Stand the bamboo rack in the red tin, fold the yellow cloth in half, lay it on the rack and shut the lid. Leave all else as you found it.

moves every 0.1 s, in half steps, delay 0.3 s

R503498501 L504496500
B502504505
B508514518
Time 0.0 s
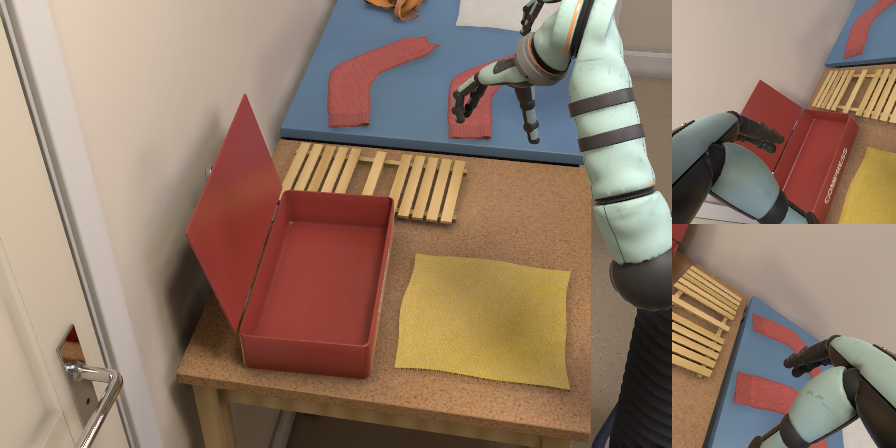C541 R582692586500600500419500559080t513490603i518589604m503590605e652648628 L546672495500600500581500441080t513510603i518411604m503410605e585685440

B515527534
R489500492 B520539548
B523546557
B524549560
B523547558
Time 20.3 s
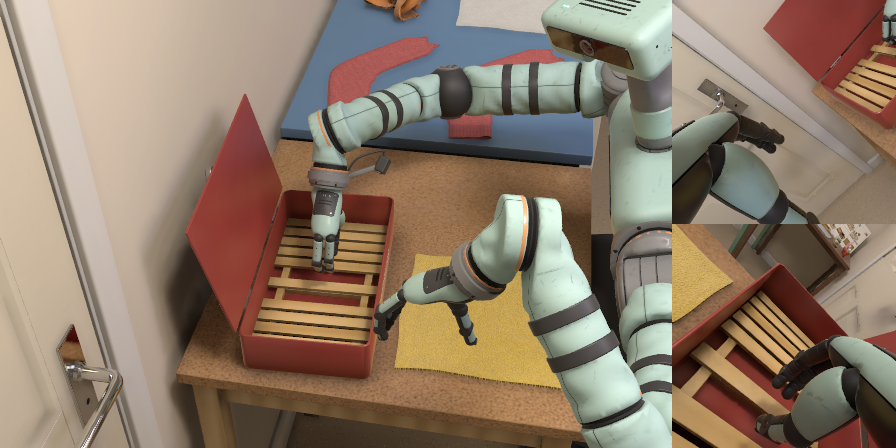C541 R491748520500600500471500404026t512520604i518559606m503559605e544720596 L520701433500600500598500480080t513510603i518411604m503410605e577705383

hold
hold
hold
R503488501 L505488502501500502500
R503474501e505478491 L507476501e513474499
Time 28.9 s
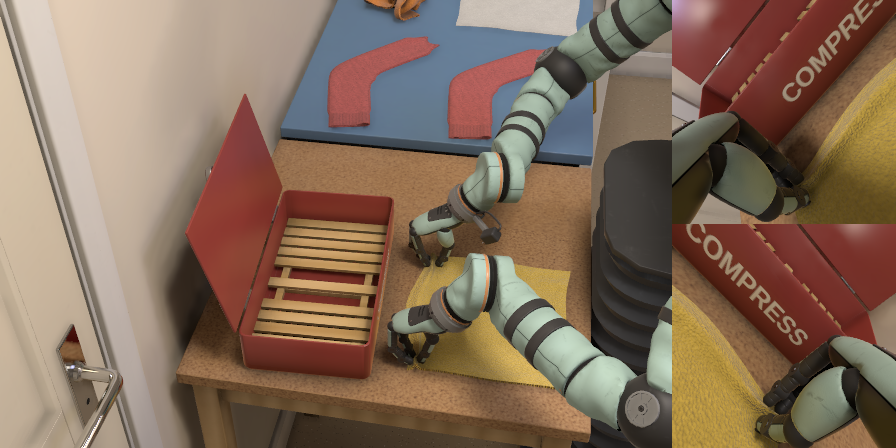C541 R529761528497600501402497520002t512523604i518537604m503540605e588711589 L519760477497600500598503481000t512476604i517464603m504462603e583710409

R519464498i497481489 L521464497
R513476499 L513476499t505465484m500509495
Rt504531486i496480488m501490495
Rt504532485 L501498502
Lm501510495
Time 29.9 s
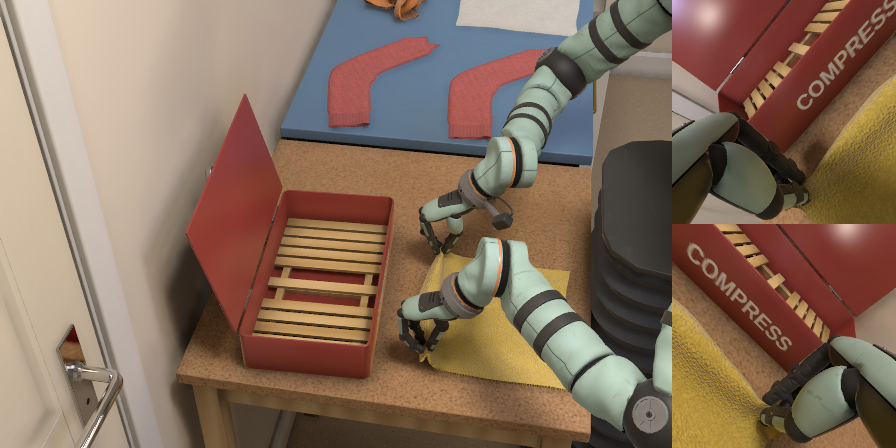C541 R532753527497600501402497520000t512527604i518538604m503536605e589711590 L522753476497600500598503481000t512476605i518463604m503464604e584709407

hold
Lt505465484
R505494502 L504494500
R519480498498500496500 L519480498500500496500
R537464494497500493500 L537462494498500492500e499484483
R560452487497500488500e520518491 L558450488497500488500
R578452483497500484500e531528477 L578450483497500484500
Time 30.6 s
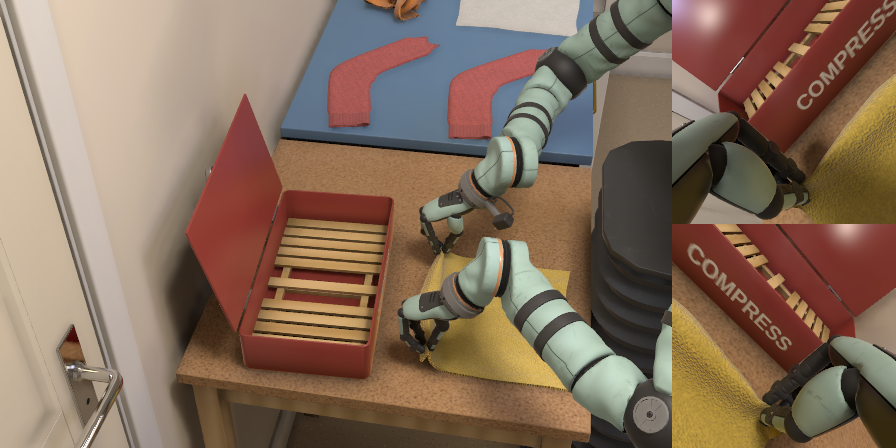C541 R533752527497600501402497520000t512527604i518538604m503536605e590712590 L523752476497600500598503481000t512476605i518463604m503464604e585708406

R591474482498500481500e547540469 L591474482496500482500
R596502479498500481500e557544466 L595502482495500480500
R590528480499500483500e556536478 L591526482496500482500
R580544482498500486500e548526493 L580544482495500485500
R568548486498500490500e538516502 L568548486497500488500
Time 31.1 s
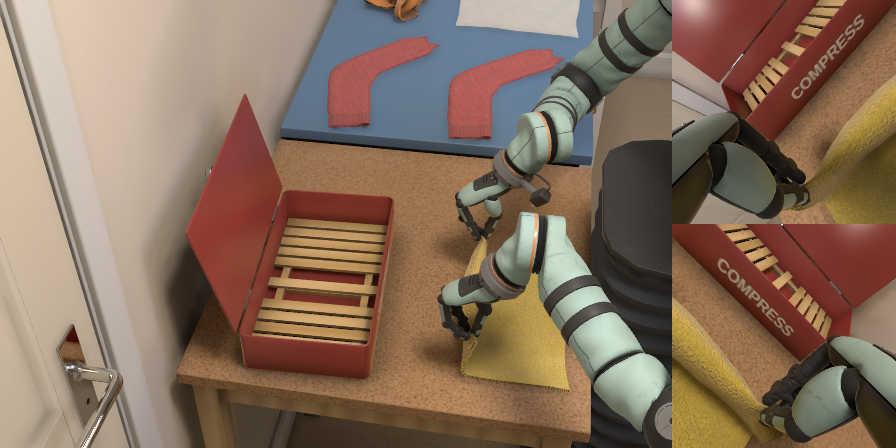C541 R553743523511599497403511520000t512527604i518538604m503536605e601721585 L543743472510599498598490481000t512476605i518463604m503464604e591704399

R557546489499500494500e529512506 L557544489
R543536493 L543536493
R531526496 L533528495499502498500
R517514499 L519512498
R506504499499500498500
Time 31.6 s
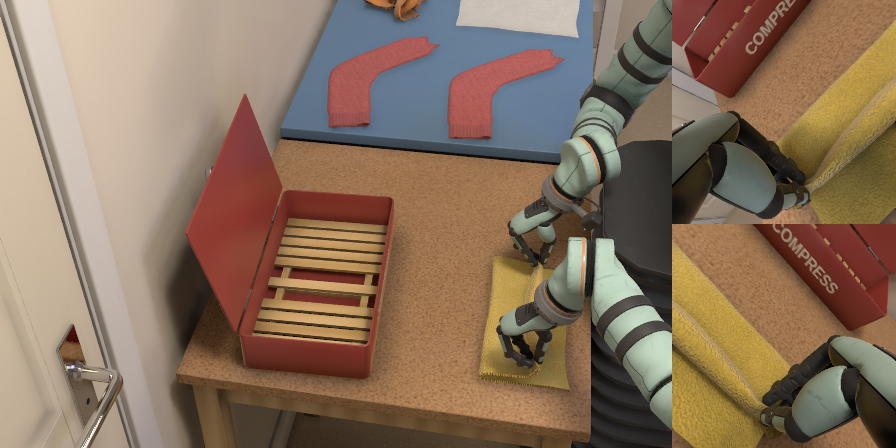C541 R572755518520598496404520519000t512527604i518538604m503536605e610725585 L562755467520598496596480481000t512476605i518463604m503464604e604705395

R503498501 L501498502
Rt505533485
hold
hold
Rt504529486i497483490m501494495 Lt504467486i497515491m501505496
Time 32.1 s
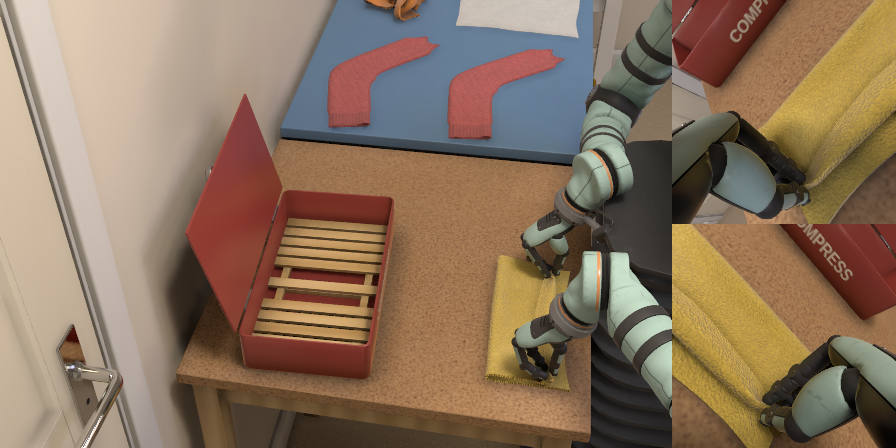C541 R575758518521598496404521519000t512527604i518539604m503536605e612725585 L565758467520598496596479481000t512476605i518464603m503464604e606705395

Rt502515494i499497497m500506499 Lt502481494i500498500m500494500
Rt501498499i500514501m500520502 Lt501499499i500485502m500483501
Rt500491501i500519501m500520501 Lt501506500i501479502m500480502
Rt501488501i499519500m500517500 Lt500510500i499480500m500484500
Rt500492501i499512500 Lt500510501i499488500m500490500
Ri500504500 Lt500504500i499496500
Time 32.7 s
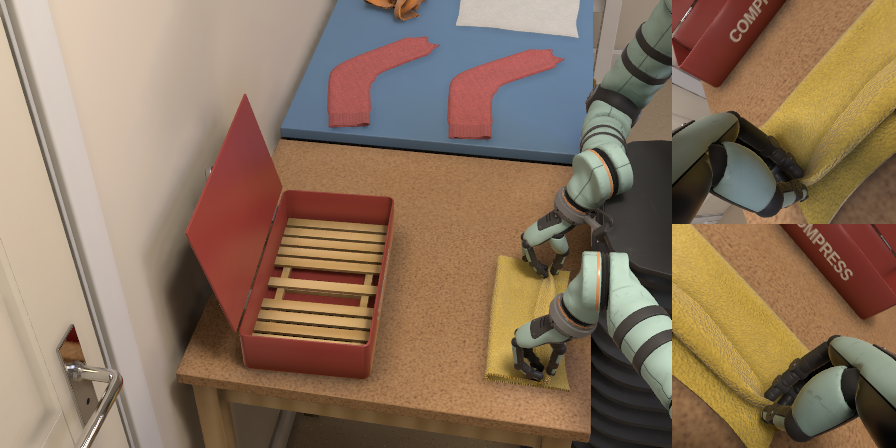C541 R575758518521598496404521519012t513526604i518549605m503552606e612725585 L565758467521598496596479481011t513474604i518451605m503450605e606705395

Lt500501500
Lt500499500
Rm500501501 Lt500499500i501500500
R501490502499500498500 L501490502499500498500
R501476502499500494500t500501500 L501476502499500494500
R496464502498500492500m500499500 L496462502498500490500
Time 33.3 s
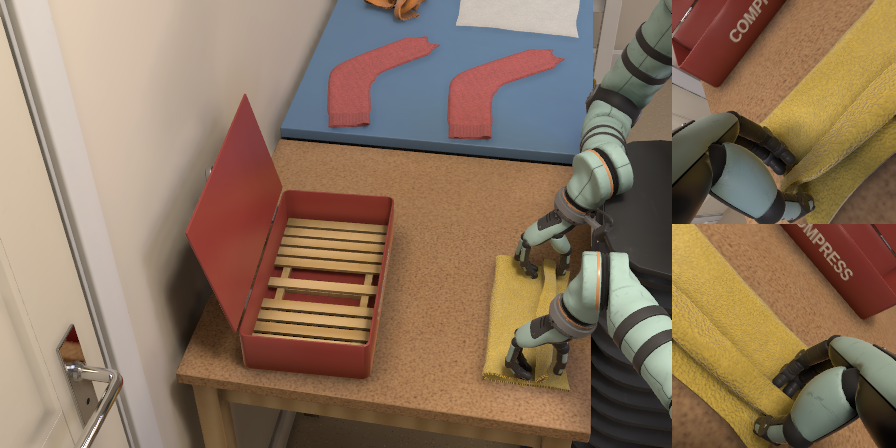C541 R575758518521598496404521519029t513518605i518560605m503560605e612725585 L565758467521598496596479481028t513482605i517440606m503440605e606705395

R491456504498500490500e499504478 L493454503497500488500
R486460504498500490500e486498484 L489460505498500490500
R485474505498500492500e481494491 L483474506498500492500
R488484503e483494497 L486484504
R495492503e493496499 L495492503
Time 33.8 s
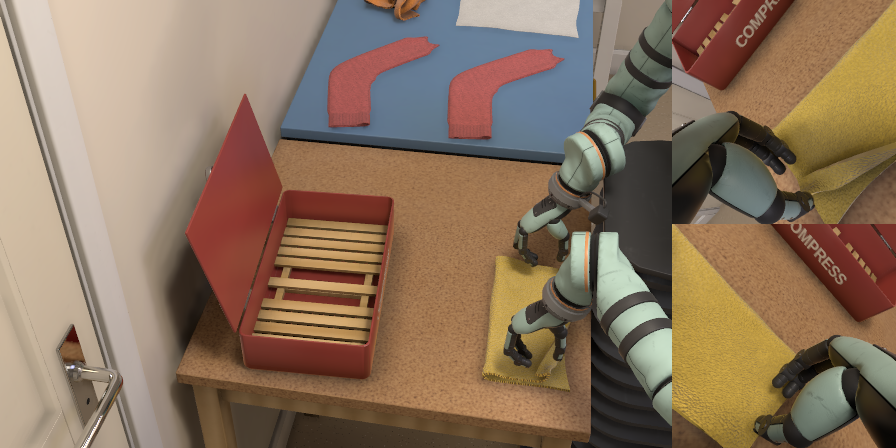C541 R573749518529595493406530519028t513519605i518560605m503560605e612726581 L563749467529595494594470481028t513481605i518440605m503440605e599704395

hold
hold
hold
hold
hold
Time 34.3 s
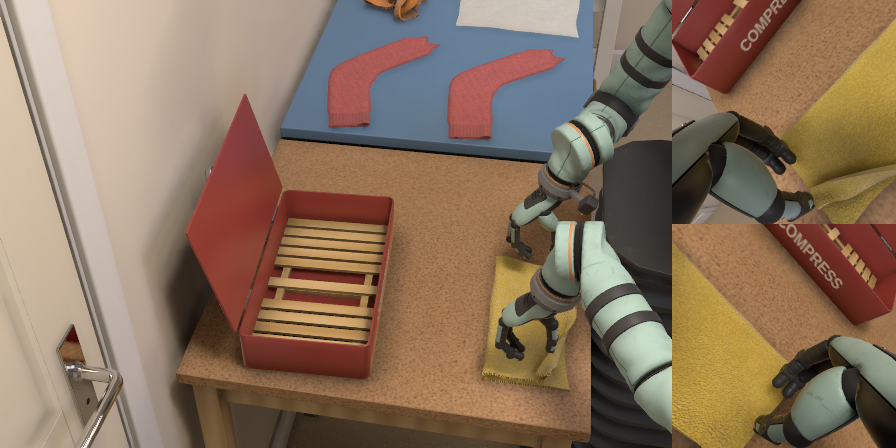C541 R572748519530595494407531519028t513519605i518560605m503560605e610726581 L562748468530595494593469481028t513481605i518440605m503440605e597703396

R499498503 L500498500
hold
L501498502
hold
hold
R492502506501500506500 L491502504501500506500
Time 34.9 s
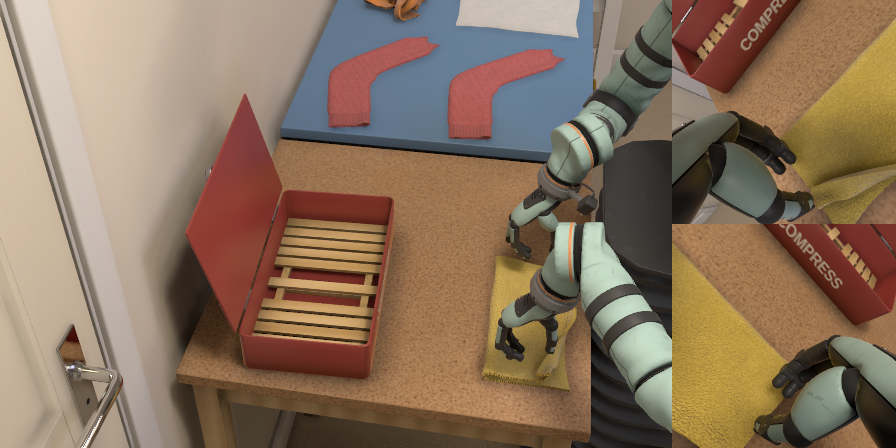C541 R572748519530595494407531519028t513519605i518560605m503560605e610725581 L561748468530595494593469481028t513481605i518440605m503440605e597703396

R480508509502502514500 L479508508502502514500
R467514514506502522500 L467512514504504522500
R459520517506502526500 L458520515504504527500
R458532518504502522500 L456534514504502522500
R460542514502502514500e466476527 L459542512503502516500
R474540510502502508500e476482516 L475540507
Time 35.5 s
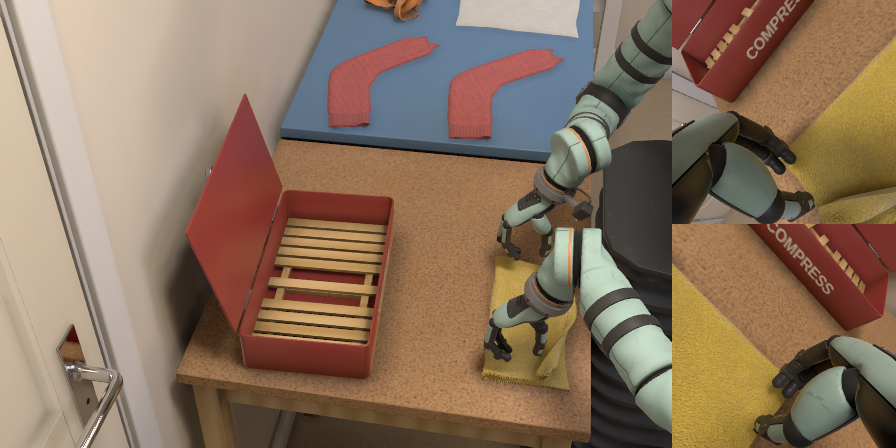C541 R565751521518598496404519521028t513519605i518560605m503560605e604722587 L555751469518598496596481479028t513481605i518440605m503440605e598706398

R489530505e491492509 L491532504502500504500
R500514500 L499514503
hold
R503504501
Ri500499500 Lt501498500
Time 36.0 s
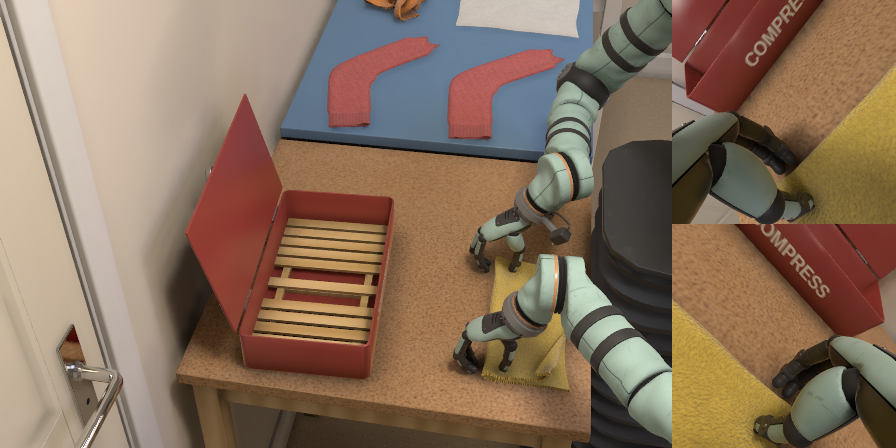C541 R557761523508600499403508522029t512518605i518560605m503560605e599718590 L546761472508600497597491478029t512483605i518441605m503440605e598708400

Rt501503500i500497500m500497500 Lt501497500i500503500m500503500
Rt500505500i500495500m500495500 Lt500495500i500505500m500505500
Rm500495500 Lm500505500
Rt500501500i500494500m500495500 Lt500499500i500506500m500505500
Ri500494500m500495500 Li500507500m500505500
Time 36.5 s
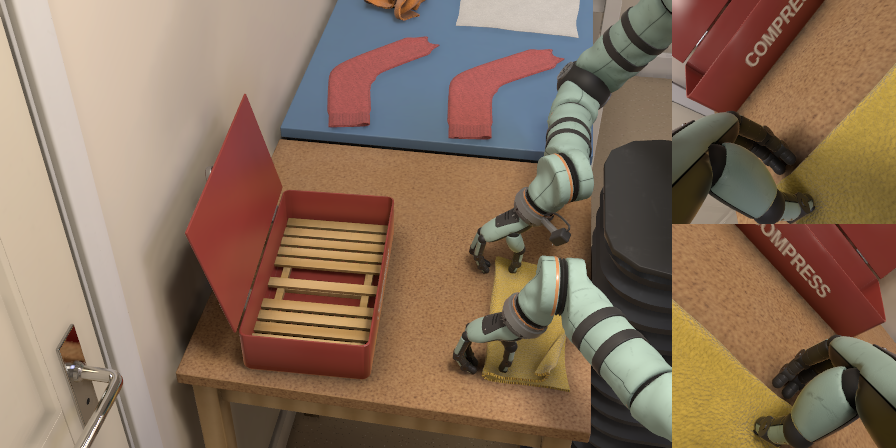C541 R557761523508600498403508522028t512518605i518560605m503558605e599718590 L547761472508600498597491478028t512482605i518441605m503441605e598709400

Ri500495500m500495500 Li500507500m500505500
Ri500494500m500495500 Li500509499m500505500
Ri500494500m500495500 Li500510499m500505500
Ri500494500m500495500 Li500511499m500505500
Ri500493500m500494500 Li500510499m500505500
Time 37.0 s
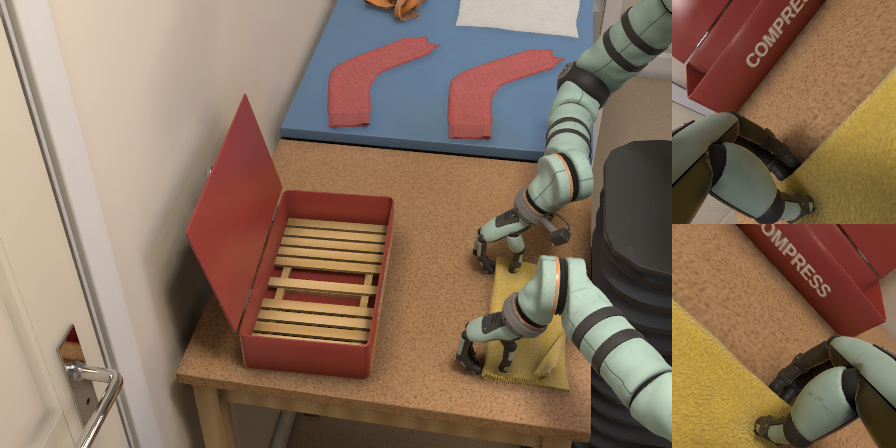C541 R557761523509600498403509522020t512518605i518552606m504551605e599718590 L546760472508600498597492478024t512483605i518444607m503449605e598709400

Ri500493500m500494500 Li499510499m500506500
Ri500492498m500494499 Li499511498m500506500
Rt501503499i500495498 Lt501498500i500509498m500506500
Rt501516497i499491497m500496498 L502504499t501490499i499507498m500503498
Rt503527492i498485493m501493495 Lt502477494i498513494m501506495
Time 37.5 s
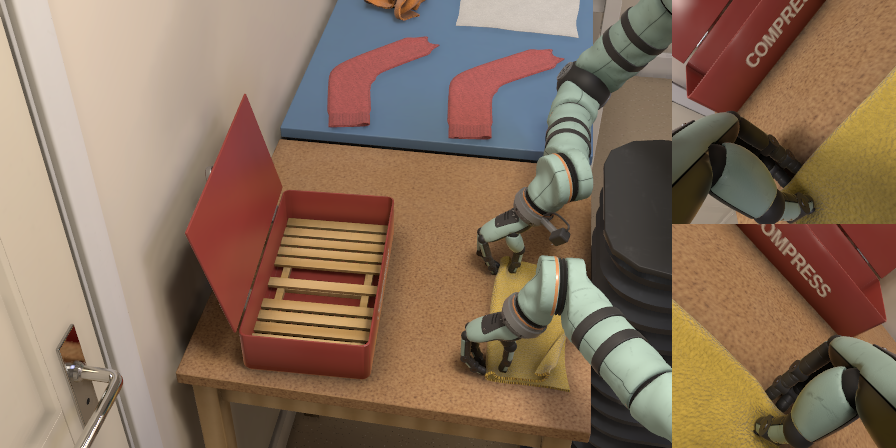C541 R557761523509600498403509522012t512518605i518543606m503543606e599718590 L546761472508600498597491478014t512482605i518455606m503457606e598709400

Rt504536486i497481489m501490493 Lt504465487i497519489m501511493
R501500502t504533486i497482490m501490494 L500500500t504464485i497517489m501511494
R495486504 L494486501t504466486i497516490
R492470506m501490495 L490470502
R491462504t504533485i497481488m501489495 L490462502m500507496
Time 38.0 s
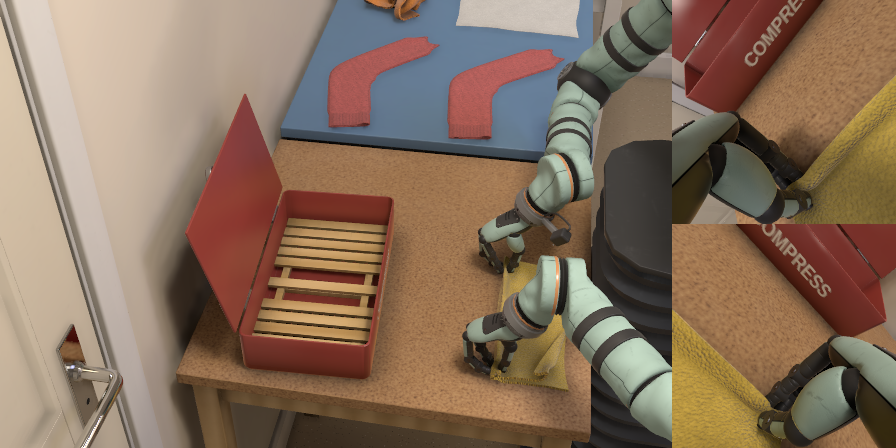C541 R558761523508600498403509522001t512524604i517538604m504539604e599718590 L547761472509600498597491478001t512478604i517464603m504464602e598709400

R496466502 L495464503t504466485i497518489m501508496
R501478502 L501478502
Rt504533485
hold
hold
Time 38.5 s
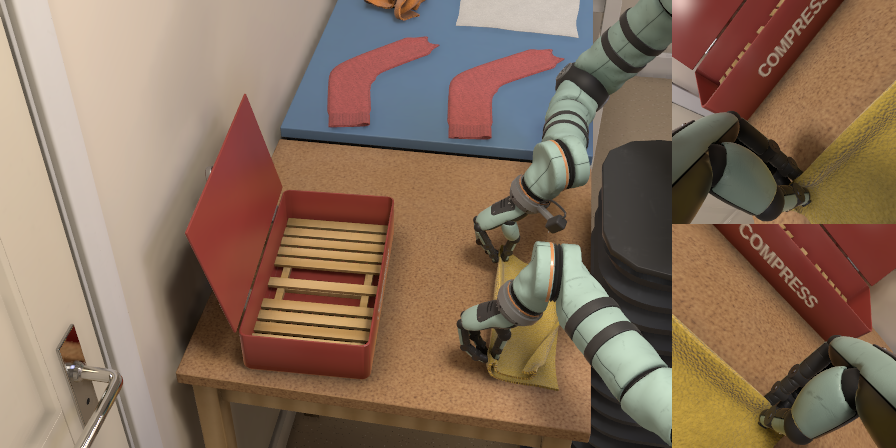C541 R555754524509600498403509522000t512525604i518538604m504537605e599718589 L544753472509600498597491478000t512476605i518463604m504465603e595708400

hold
hold
hold
hold
hold
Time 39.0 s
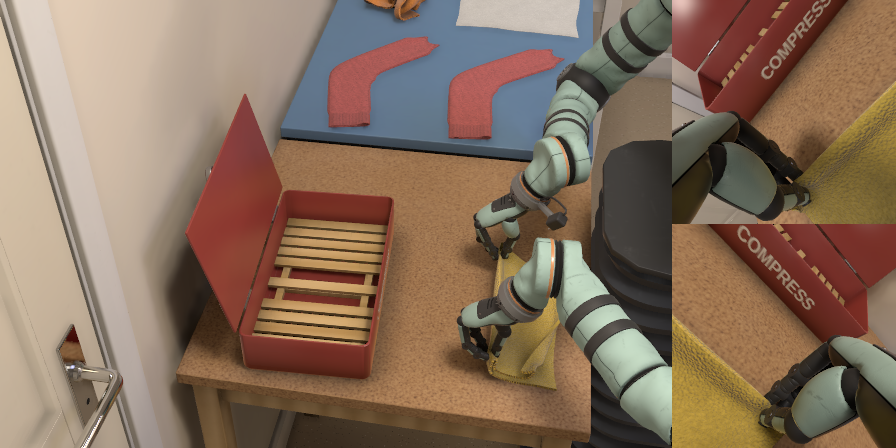C541 R555753524509600498403509522000t512526604i518538604m504538605e599718589 L545753472509600498597491478000t512476605i517463604m503465603e595708400

R489476505501498502500e486490504 L489476505501498502500
R474452510500498504500e478486506 L476452509502498504500e470492503
R461434516501498506500e475482503 L464432513501498506500e457490507
R451418519502496508500e469478499 L455416517502496508500e448490516
R447410518502496508500e462474498 L451410519502496508500
R443410520502496508500e457468498 L449410518502498508500t504466485
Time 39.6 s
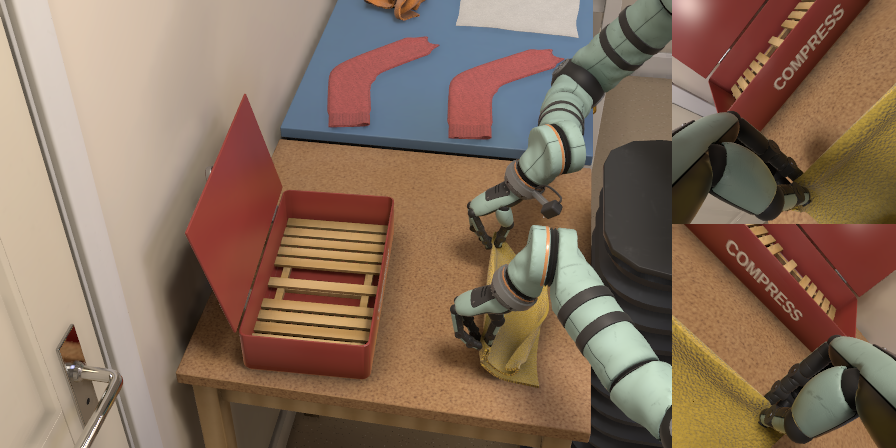C541 R550744525506600499402506521000t512526604i518538604m504538605e595716590 L539744474506600499598494479000t512476605i517463604m503465603e589706401

R437414521502496510500e454460502 L440416519502498508500t504466484
R431422522502496510500e454452506 L434420520502496510500
R424432522502496510500e454448511 L428428521501496511500
R421442524501498511500e458448513 L424442522500496509500
R418468523500498509500e467454514 L422468521502496508500
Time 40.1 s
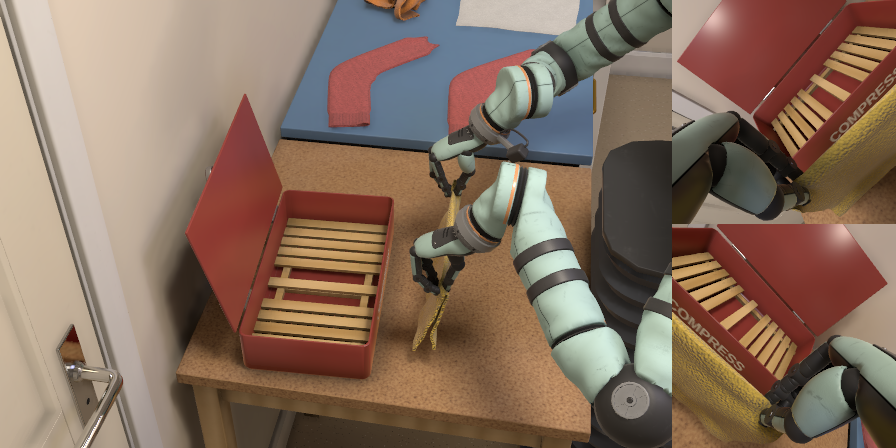C541 R531721530498600501401498517000t512526604i518539604m504538605e583706590 L522721479498600501598502482000t512476605i518463604m503465603e572701408

R417494521501496506500 L421496520502498508500
R429522518502498508500m501489493 L430522515502498508500
R442544514501500511500 L443544511502498510500
R454556511501498511500 L457558507501500513500
R462564509501498513500 L463564506501502513500
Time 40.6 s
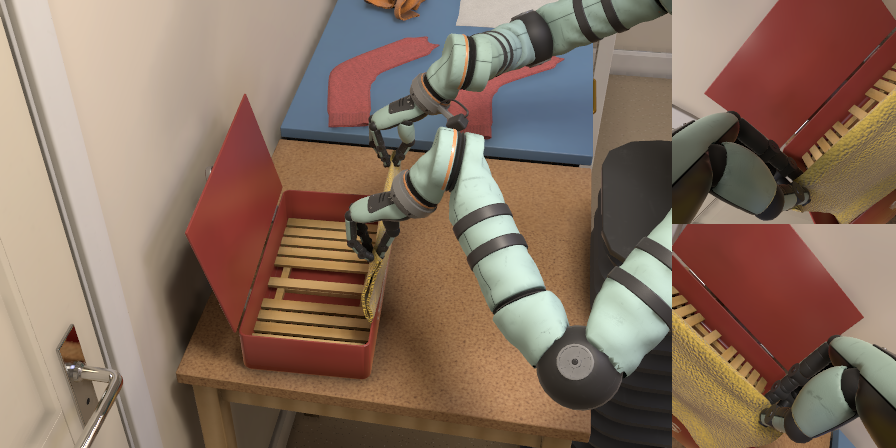C541 R507717536491600502402490515000t512526604i518539604m504538605e575695592 L498717484491600501599509486000t512476604i518463604m503465603e561699418

R462568509501500511500 L461568507501500511500
R458570509501500511500e499502487 L457570507502500510500
R451570510500500509500e492498479 L452570507502500510500
R450568510500500509500e490498469 L451570508500500509500
R449568509500500509500 L451568508500502509500
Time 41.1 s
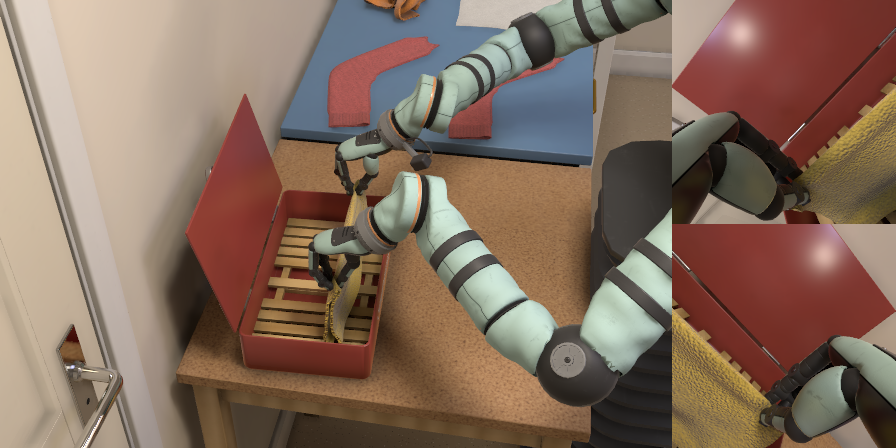C541 R495734538482598503403482514000t512526604i518539604m503538605e575696590 L487734486483598503597517486000t512476604i518462604m503465603e562704422

R451566510502498508500 L451564508502502508500
R462552509501498506500 L461552505
R472534506 L473534504500500504500
R487516506 L489516501
L500504500
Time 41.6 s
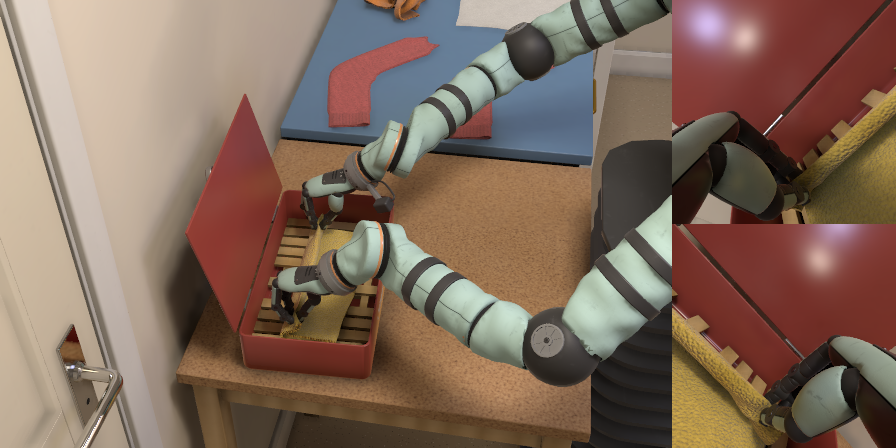C541 R481751540477597504404477514000t512527604i518539604m503538605e571695579 L472751488478597503596523486000t512476604i518462604m503465603e559705432

R505502502 L503502501
hold
Rt504531486m501490493 Lt504467486
Rt503523491i498489494m501497497 Lt503475490i498510494m501500498
Rt501505498i500507500m500513501 Lt501492498i500492501m500488501
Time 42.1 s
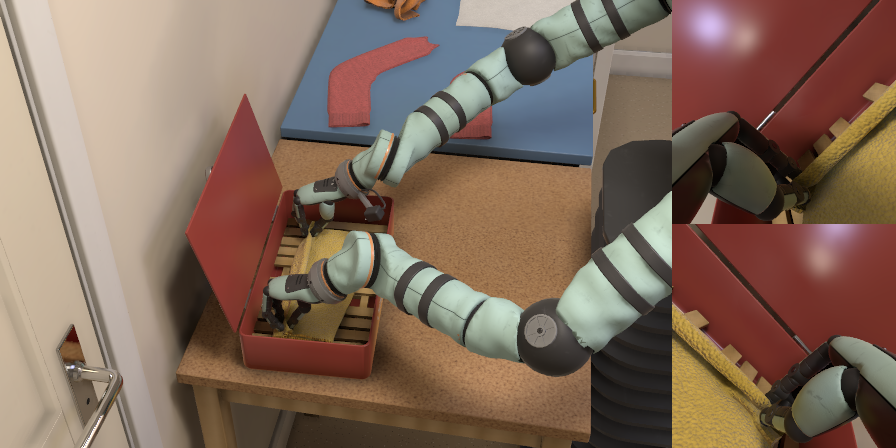C541 R479753540476597503404476514000t512527604i518539604m503538605e571694576 L471753488476597503596524486000t512476604i518462604m503465604e558705434

Rt500492500i500518501m499521500 Lt500506500i500482502m500478502
Rt500489501i500520501m499519500 Lt500508500i499479501m500481501
Rt500487501i499519499m500513499 Lt500511501i499481500m500484501
R503498501t499490501i499508500m500505500 Lt500510500i500491499m500493500
Rt499491500i500502500 Lt500508500i500498499
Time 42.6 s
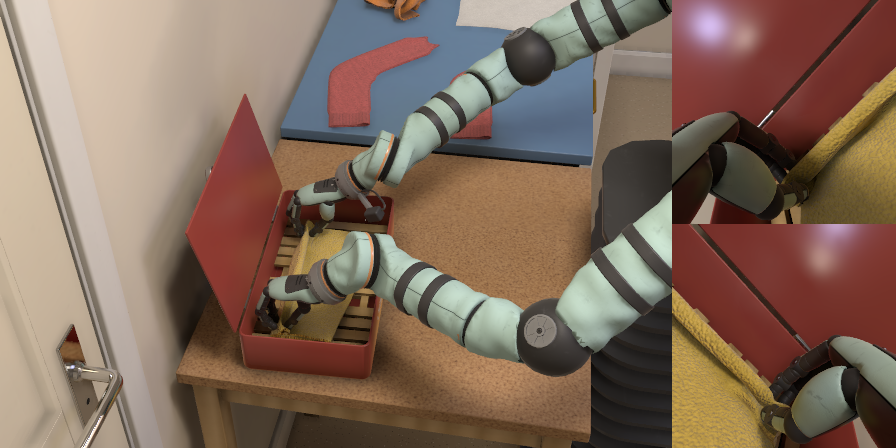C541 R479754540476597503404476514022t513522604i518557606m503558605e571694576 L470753488476597503596524486021t513478604i518444606m504444605e558705434

Ri500498500 Li500501500
Ri500498500 Lt500505501
R503494501t499494501 L503494501
R503476501t499495501 L503474501
R504452500 L503450501t501502501
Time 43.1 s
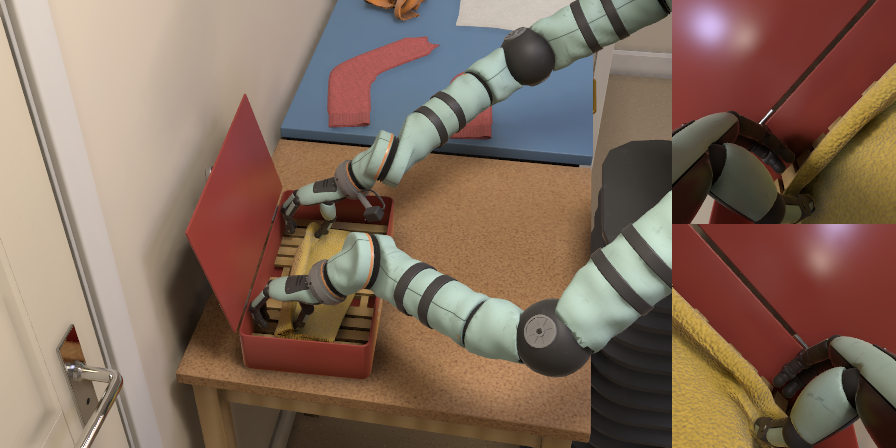C541 R479753540476597503404476514031t513517604i518561605m503561605e571694576 L471754488476597503596524486032t512484604i518439605m504439605e558705434

R507426501t500501501e493480532 L502424504t500498500e485476483
R514410502499500498500t500504500e492476539 L501404506501500502500t500496500e479470483
R544422499498500492500t501505500e503490545 L497396512501500506500t500496500e479472492
R574444498499500487500e517506550 L493394519502500510500
R593460500497500484500e526516545 L488396521502500510500
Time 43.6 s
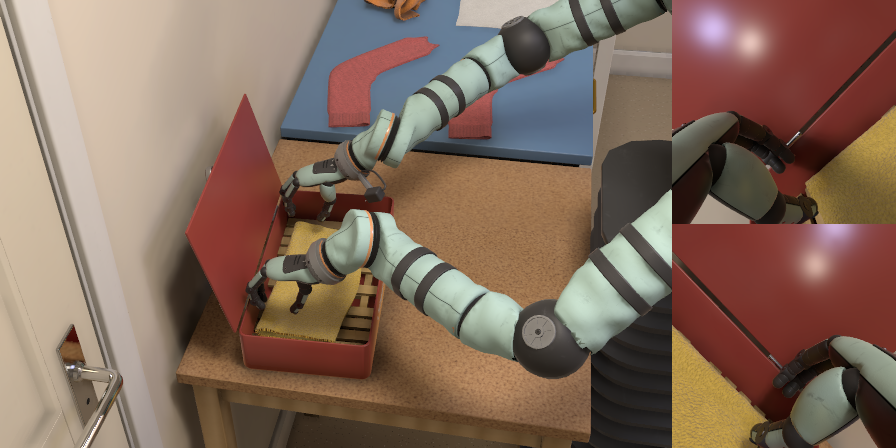C541 R480739540477597503404476514034t512514605i518560605m503561605e570691584 L470738489475597503596525486033t513485605i518439605m504439605e556701430

R599472500497500484500e529522539 L482396524501500511500
R603482498499500483500t500501500e531524532 L474400525501500511500
R604488500499500485500e532528527 L464408526501500511500
R604492500499500487500e535530523 L455414528501500513500
R604496500499502487500e538532520 L455424526502500510500
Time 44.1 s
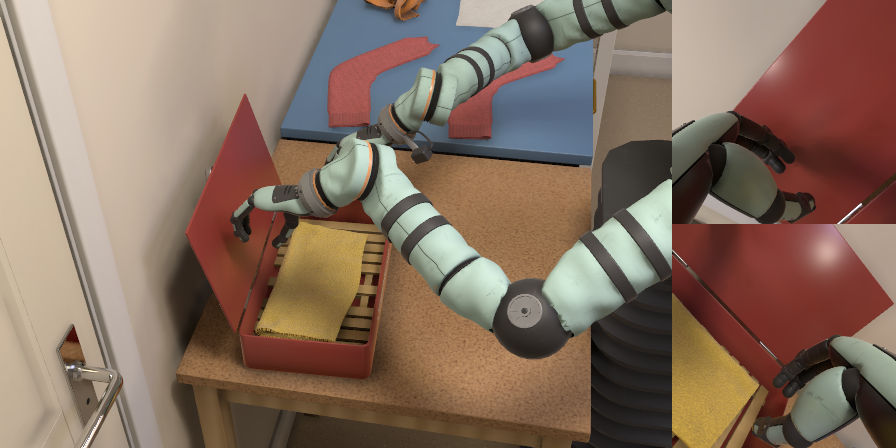C541 R505729540489599501402489514031t513517605i518560605m503561605e577696596 L465710494466594505593534486030t513482605i518439605m504439605e549692433

R599500500499502489500e537532513 L463442520502500508500
R593502500500500491500e536528512 L476462511501500506500
R572502499 L489480505
R548500499500500496500
R524500500
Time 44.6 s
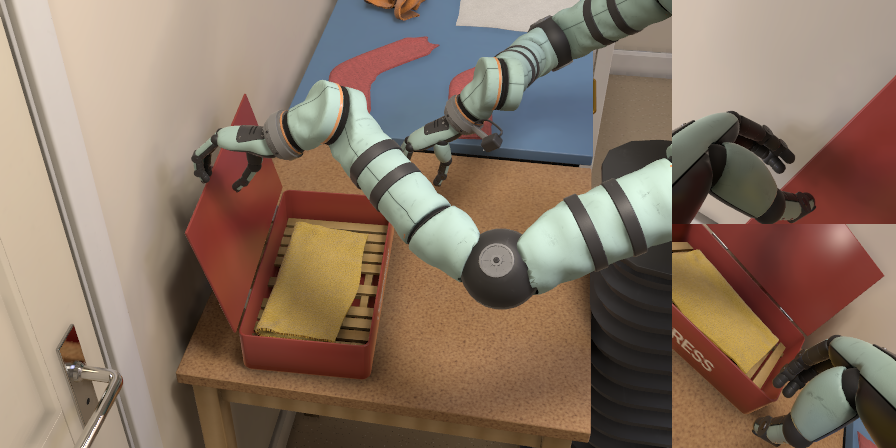C541 R534728541498600500401498514030t513518605i518560605m503561605e588705602 L453692500459591506590541487030t513482605i518439605m504439605e541682441

R508500498
hold
L503496501
hold
L504496500
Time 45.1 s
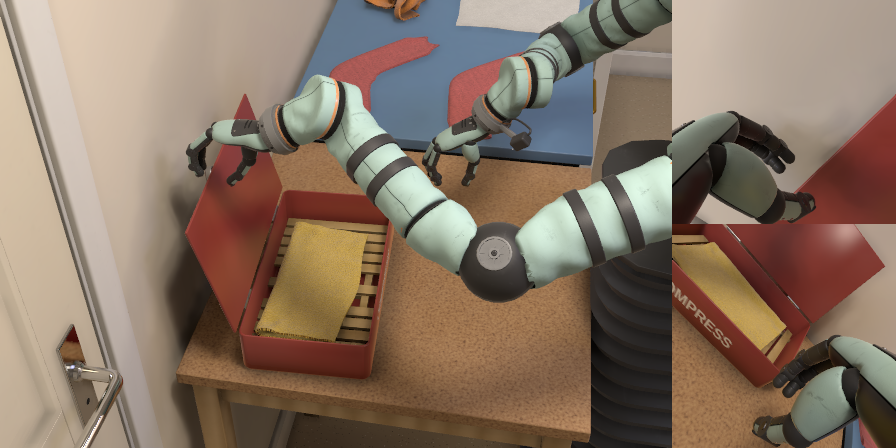C541 R538729540499600500401499514030t513518605i518560605m503561605e591707603 L453692500459591506590542487030t513482605i518439605m504439605e541682441

hold
R504496498
hold
hold
hold
L486506502501500502500t500498500
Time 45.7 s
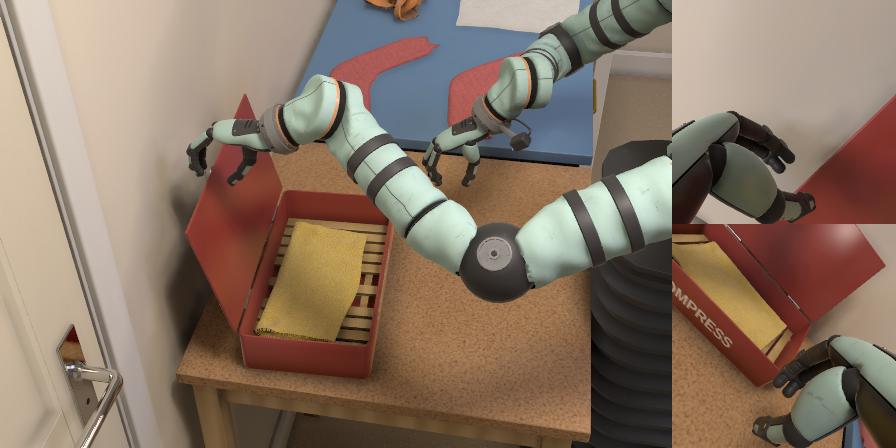C541 R538728540500600500401500514030t513518605i518560605m503561605e591707602 L453692500459591506590542487030t513482605i518439605m504439605e541682441

L471518505t500493499i500504500m500502500
L480528505t500498500i500502500
L498534501t500495499i500503500
L511530499t500502500i500500501m500501500
L521522497i500500501
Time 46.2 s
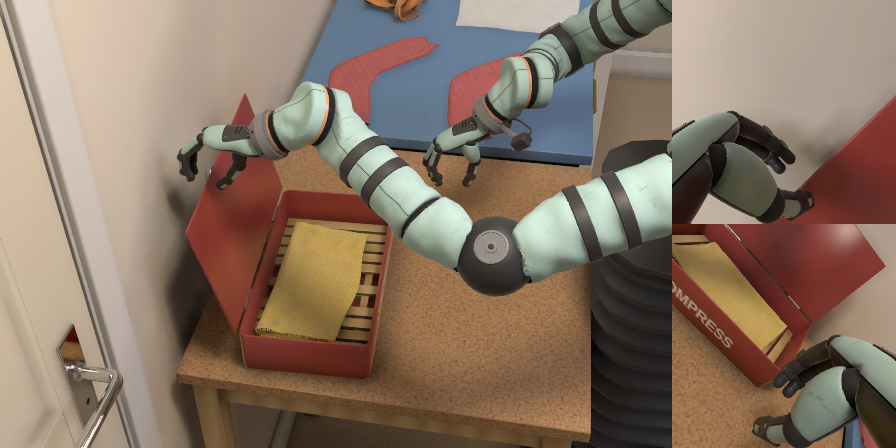C541 R538729540500600500401500514030t513518605i518560605m503561605e591707602 L449696501458591506590542487025t513478604i518441605m504440605e541682444

L535506495i500499500
L549490492i500500499
L572490488499500503500
L593496485500500504500
L603510485502500508500e545548450
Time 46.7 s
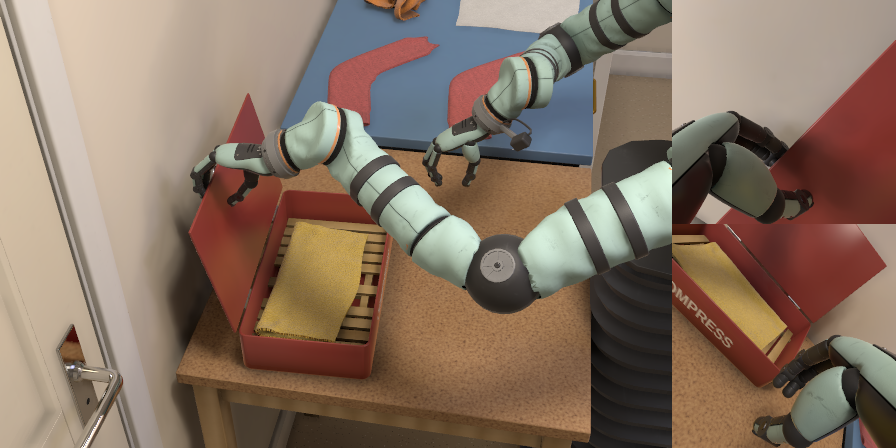C541 R538729540500600500401500514030t513518605i518560605m503561605e591707602 L456701500458590506589543487026t513480604i518441605m504441605e544688440

L605528484502500514500e556554449
L600546486502500519500e567560455
L592562488503500521500e576560460
L581574489504500522500t500499500e580554464
L570584489503500525500e579548472
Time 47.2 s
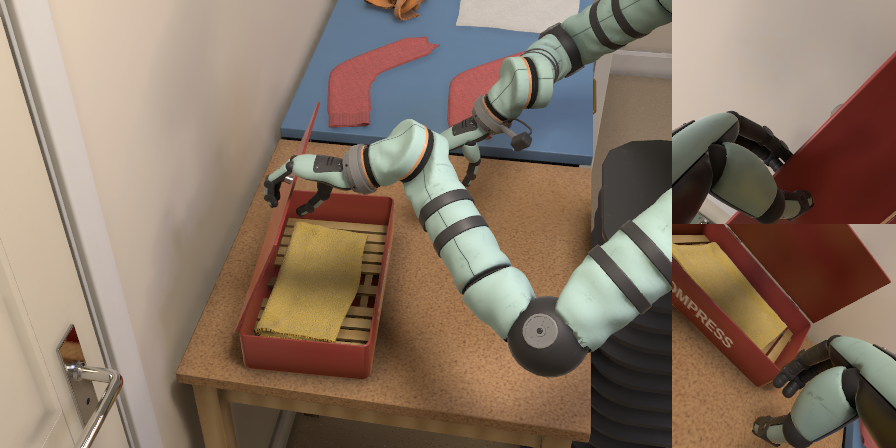C541 R538728540500600500401500514030t513518605i518560605m503561605e591707602 L485708495446584508583555488027t513481604i518441605m504441605e559703426

L557586493503500525500e571542482
L544584495504500522500t500498500e560534492
L533574495502500519500e546526498
L525560497501500517500e535520504
L522536499502500510500t500498500
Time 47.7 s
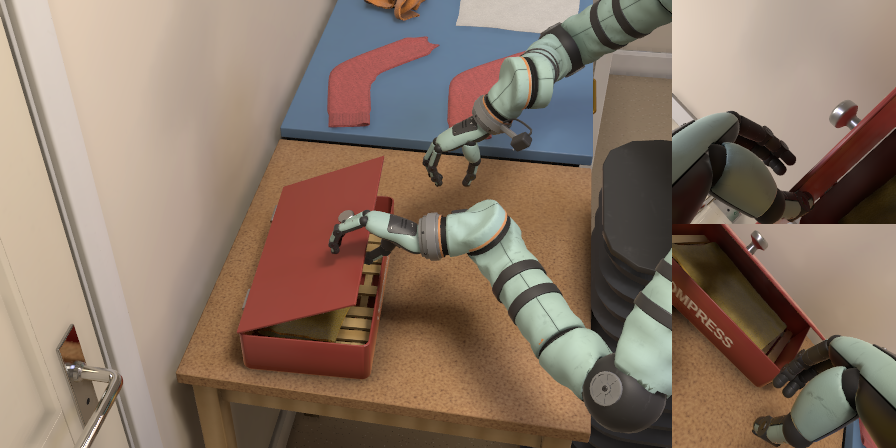C541 R538728540500600500401500514030t513518605i518560605m503561605e591707602 L499729493430570510570571490027t513481605i518441605m504441605e580715419

L522514499500500504500
L521504497499500503500
L521502497
L521500497t499498499
L523494498499500498500
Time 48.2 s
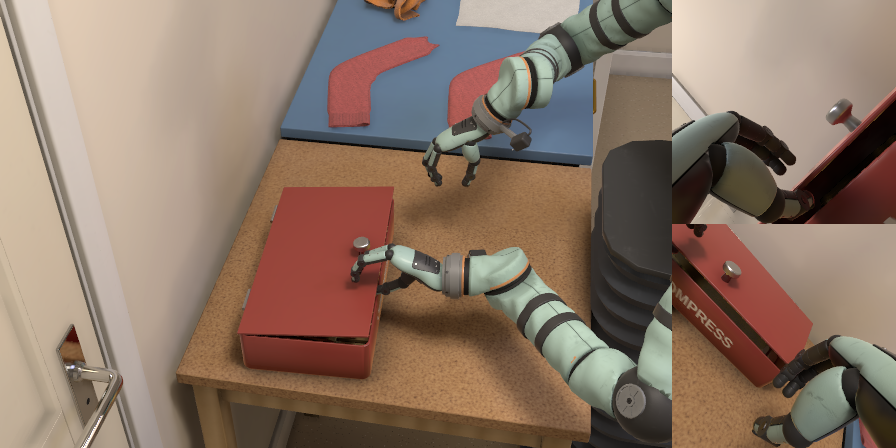C541 R538728540500600500401500514030t513518605i518560605m503561605e591707602 L505738493424564511563577491026t513480605i518441605m504441605e587719419

L538482496498500492500
L551466491499500483500t500501500e520494477
L560446492497500475500e516492477
L560436492495500471500
L548448495495500476500
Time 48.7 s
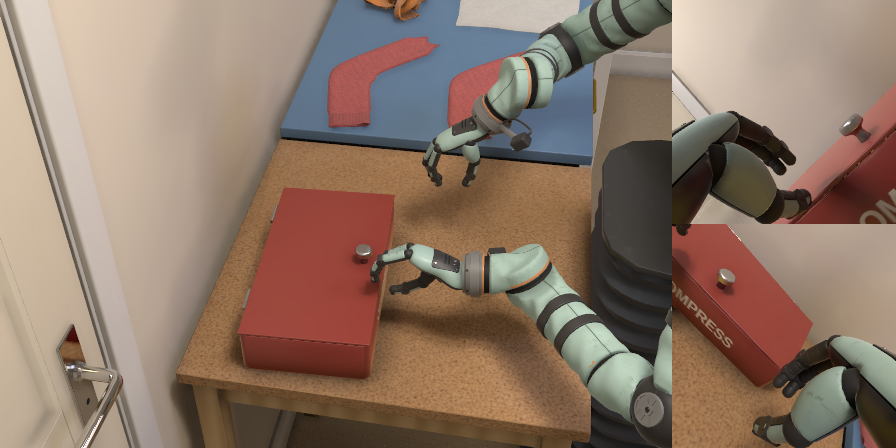C541 R538728540500600500401500514030t513518605i518560605m503561605e591707602 L514735491429569511568572490024t512479604i518441605m504441605e592719416

L534462497497500484500
L517480499498500492500
L504492500
hold
hold
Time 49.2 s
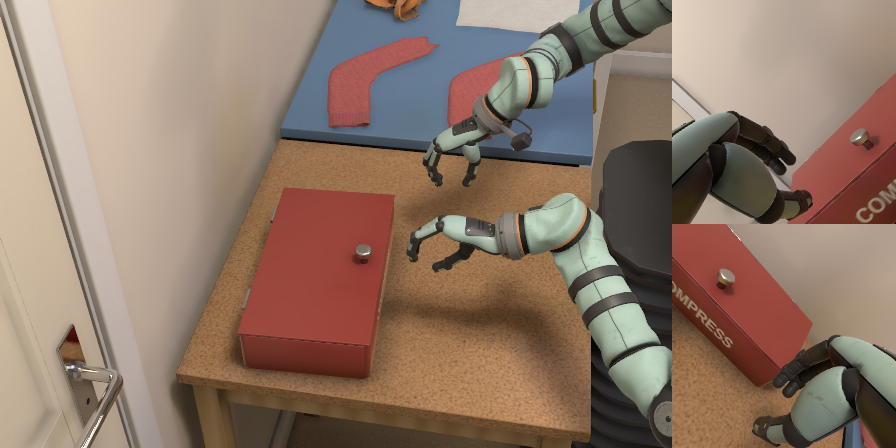C541 R538728540500600500401500514030t513518605i518560605m503561605e591707602 L526724490443582509581558488025t512479604i518441605m504441605e595719415

hold
hold
hold
hold
hold
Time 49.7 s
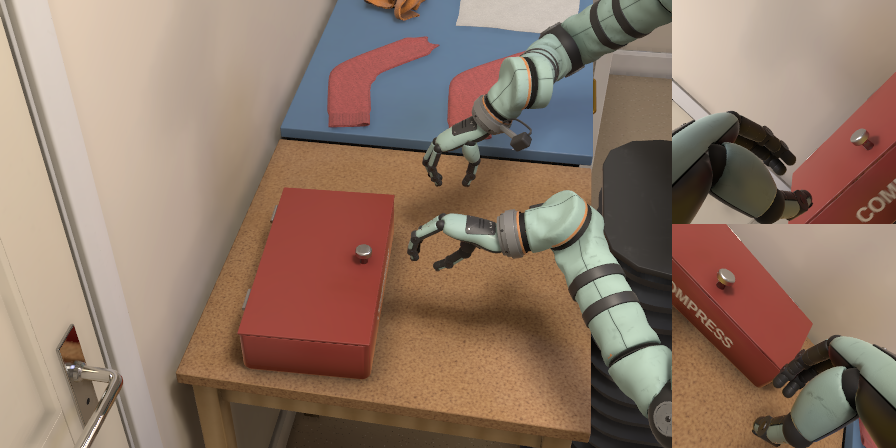C541 R538728540500600500401500514030t513518605i518560605m503561605e591707602 L525724490443582509581558488025t512479604i518441605m504441605e595719415

hold
hold
hold
hold
hold
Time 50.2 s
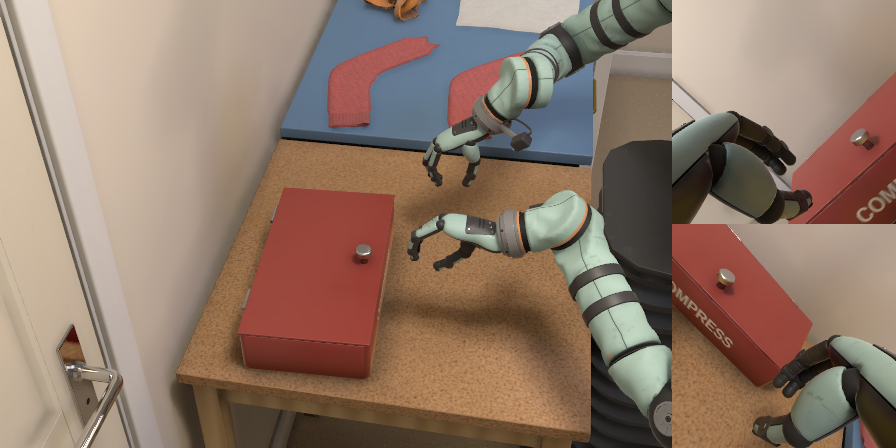C541 R538728540500600500401500514030t513518605i518560605m503561605e591707602 L525724490443582509581558488025t512479604i518441605m504441605e595719415

done
